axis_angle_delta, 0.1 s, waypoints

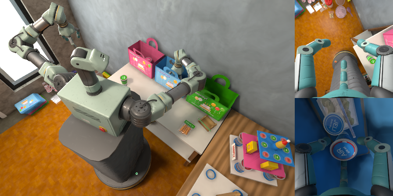R 590 -229 88, 0 0 -100, 43 -91 0, 71, tips 0 -44 147, 38 22 147, -38 22 147. L 371 471 373, 25 19 -95, 94 -27 19, 71, tips 0 44 146, 38 -22 147, -38 -22 146. Base. Camera -254 -392 1033, 51 25 -82, 43 -90 0

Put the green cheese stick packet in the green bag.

right position: 0.0 0.0 8.0; gripper: 7.2; thumb: 0.0 -0.1 0.0; index: 0.0 0.0 0.0; middle: 0.0 0.0 0.0
left position: 0.0 0.0 0.0; gripper: 7.1; thumb: 0.0 0.0 0.0; index: 0.0 0.0 0.0; middle: 0.0 0.0 0.0
base: 0.0 0.0 0.0
